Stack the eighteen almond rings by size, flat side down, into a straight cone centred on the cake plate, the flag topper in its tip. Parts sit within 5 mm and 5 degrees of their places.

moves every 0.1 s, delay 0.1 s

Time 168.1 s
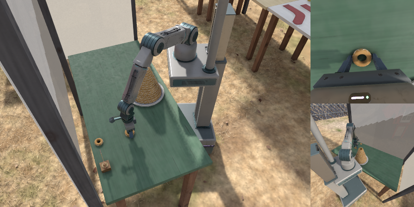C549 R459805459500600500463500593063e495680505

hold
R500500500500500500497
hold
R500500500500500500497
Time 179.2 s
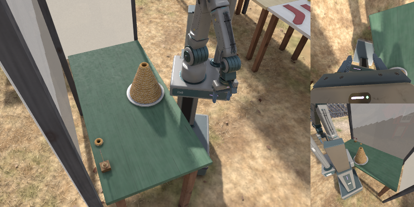C549 R578731456501600500402501480062e557617520

R458502479500508500500
R449503479500510500500
R444504480500511500500
R441504483500512501500
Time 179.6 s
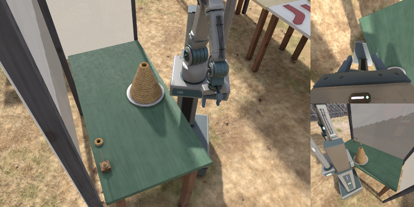C549 R560733447502600500400502491062e556617514

R441505486500513501500
R441506489499513501500
R440507491499513501500
R439508493500514501500
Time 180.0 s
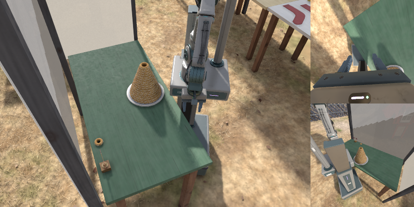C549 R537735442501600500400501509062e554619505

R440509495500514500500
R440510496500514500500
R440510498500515501500
R440511499500515501500
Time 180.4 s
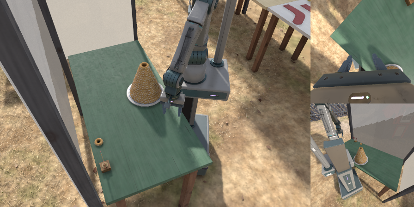C549 R512738440501600500404501529062e548623494

R440512499500515501500
R440513500500515500500
R441515501500515500500
R442516502500515501500e472522472
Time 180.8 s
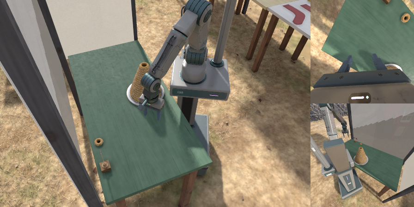C549 R488743440501600500413501549062e537630482

R442518501500515501500e471524474
R443519501499515501500e467527476
R443521502499515500500
R444523502500514501500
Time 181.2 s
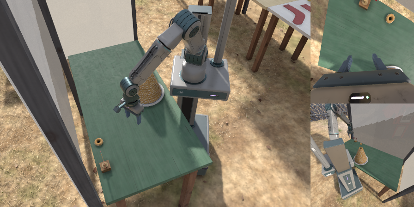C549 R464751441501600500425501566062e524640472

R446526502500514501500
R447529501500514501500
R448531502500513500500
R451535501500512500500
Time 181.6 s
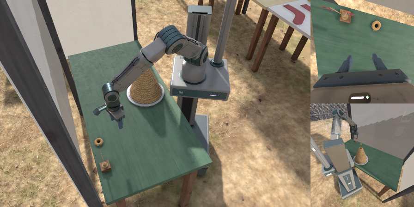C549 R442762441500600500439500580062e508656466

R454539501499512501500
R458543501499512501500
R463546501499512501500
R470547500500510500500
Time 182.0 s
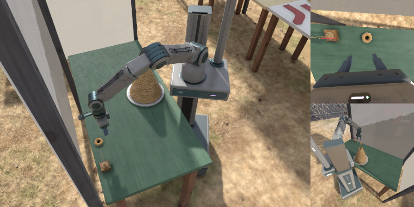C549 R424778442500600500454500589062e493675465

R478544499500508500500
R486536499500505501500
R492527499
R497516499499501501500
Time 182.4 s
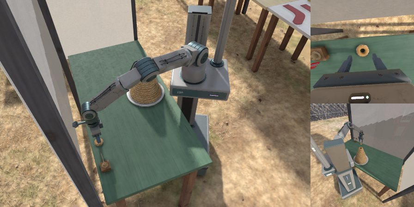C549 R415794442500600500463500593062e486690465

R499509499
hold
hold
hold
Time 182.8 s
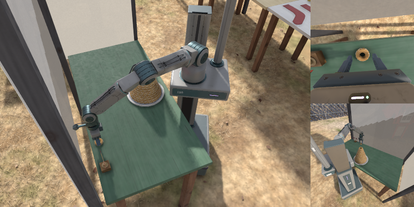C549 R415798442500600500463500593062e486692465

R501503501
R502507502
R502512502
R501513500
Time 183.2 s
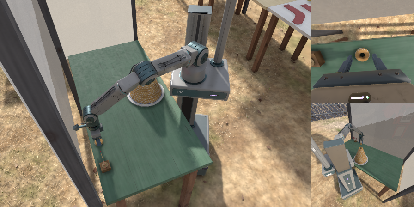C549 R415801443500600500463500593062e485693465

R500511499501499500500
R500508500
R500505500500500500500
hold
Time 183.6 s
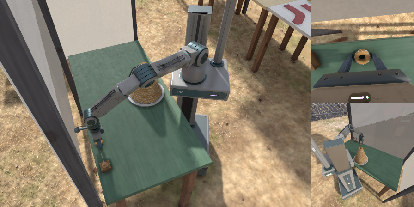C549 R416804443500600500463500593062e485696465

hold
R500500500500500500497
R500500500500500500496
R500500500500500500497
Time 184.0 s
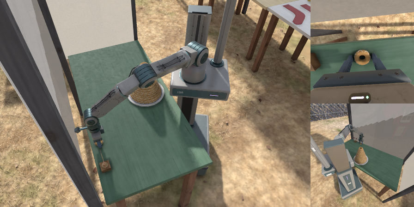C549 R415804442500600500463500593058e485696465

R500500500
R500500500500500500497
hold
R500500500500500500497
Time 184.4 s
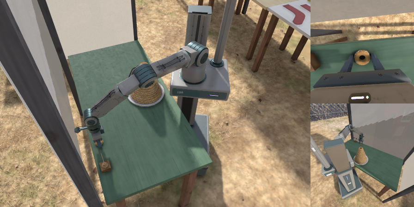C549 R415804442500600500463500593053e485697465

hold
R500500500500500500497
hold
R500500500500500500497
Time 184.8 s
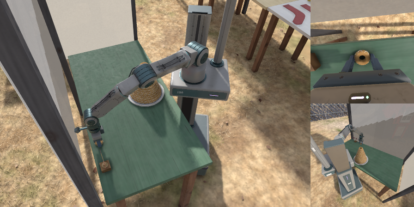C549 R415804442500600500463500593048e485697465

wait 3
R500489500e504494497
R502478502
R508468511
R515467523
R520464531
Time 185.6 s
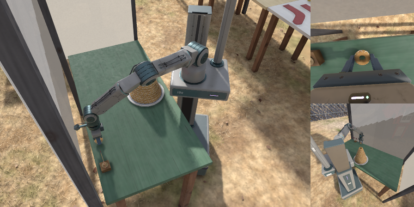C549 R417795445500600500463500593048e488685465

R523463534
R524463536
R524463537
R525464538
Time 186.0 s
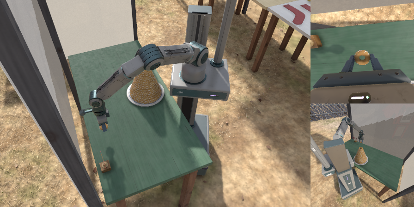C549 R427781459500600500463500593048e495664471

R525465539
R525467539
R525467540
R526468540
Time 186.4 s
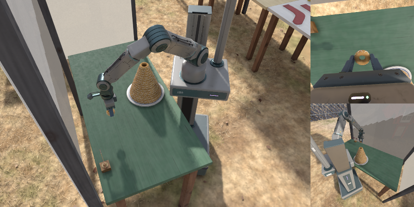C549 R437767474500600499463500593048e503647480

R526469541e524468523
R526470541
R527471542
R527472543
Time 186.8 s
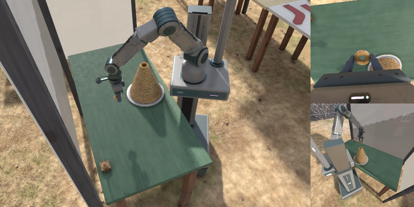C549 R448754491500600499463501593048e514634490

R527473543
R527474543
R528475544
R529477545
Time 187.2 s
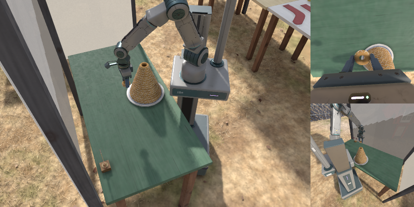C549 R459744508500600499463501593048e525624504

R529479545
R529482546
R529485546
R528491544
